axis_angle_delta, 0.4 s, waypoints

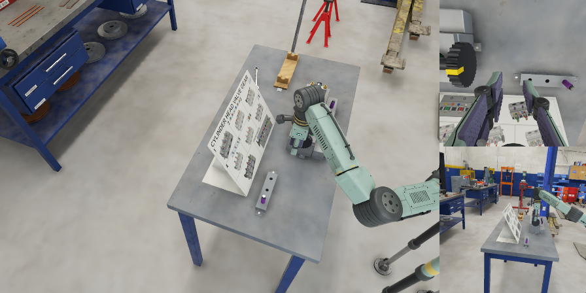R 697 183 193, 0 0 -100, -38 92 0, 30. Base. Camera 430 861 1107, 42 -44 -80, -75 -66 -3

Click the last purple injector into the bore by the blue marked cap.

position: -0.2 14.8 -5.5; rotation: 0.06 -0.03 1.00 1.6
